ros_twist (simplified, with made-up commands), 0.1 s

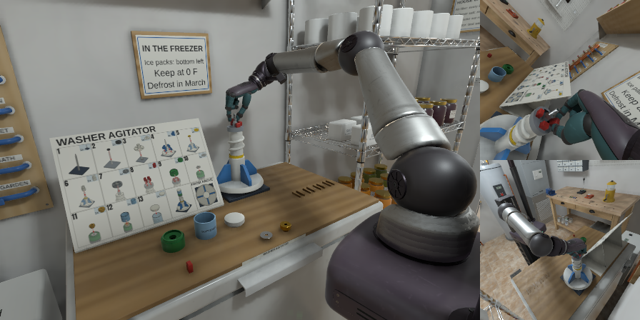R 673 -112 268, 20 21 -96, 24 94 26, 2, tips 16 35 124, 16 59 125, 6 45 62, -10 43 56, -22 42 51. Base. Camera -32 487 432, 71 -63 -33, -67 -74 -4

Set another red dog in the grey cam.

twist: {linear: {x: -0.008, y: 0.010, z: -0.007}, angular: {x: -0.32, y: -0.19, z: 0.04}}
gripper: {position: 0.000}
thumb: {thumb_x: 0.000, thumb_y: 0.000, thumb_z: 0.000}
index: {index_x: 0.000, index_y: 0.000, index_z: 0.000}
middle: {middle_x: 0.000, middle_y: 0.000, middle_z: 0.000}
ring: {ring_x: 0.000, ring_y: 0.000, ring_z: 0.000}
little: {little_x: 0.000, little_y: 0.000, little_z: 0.000}
cmd_vel: {linear: {x: 0.000, y: 0.000}, angular: {z: 0.00}}
